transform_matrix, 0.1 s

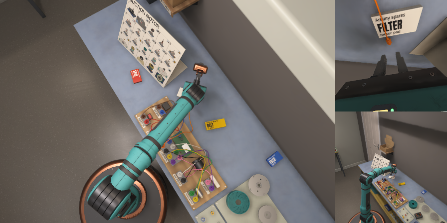R 819 6 77, 49 15 -86, -29 96 0, 27. Base. Camera 386 -119 1268, 19 14 -97, 56 -83 -1
matrix: -0.821 -0.287 0.494 0.819 -0.244 0.958 0.150 0.006 -0.516 0.003 -0.857 0.077; gripper: 0.027
base: 0.000 0.000 0.000

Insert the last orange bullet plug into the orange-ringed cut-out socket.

matrix: -0.791 -0.295 0.536 0.818 -0.243 0.955 0.168 0.005 -0.562 0.002 -0.827 0.059
